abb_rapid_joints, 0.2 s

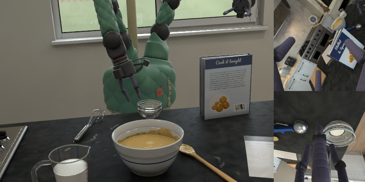R joints 48 -3 17 117 12 27 48, 354 -459 120, 33 11 -94, -90 34 -27, 50. L joints 7 12 17 91 70 76 35, 549 60 428, 15 -99 -7, -90 -11 -42, 102. Torso joints 261. Camera 1208 -1464 550, -61 73 -30, 78 63 -6
T_ROB_R: MoveAbsJ [47.6,-3.3,17.2,116.5,11.8,27.4,48.4], vmax, fine, tool0;
T_ROB_R: g_MoveTo 50.1;
T_ROB_L: MoveAbsJ [6.7,12.1,16.8,90.6,70.2,76.1,35.1], vmax, fine, tool0;
T_ROB_L: g_MoveTo 102.0;
Set_torso [260.7];

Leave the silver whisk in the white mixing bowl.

T_ROB_R: MoveAbsJ [50.2,3.9,12.8,106.4,-3.6,41.5,47.3], vmax, fine, tool0;
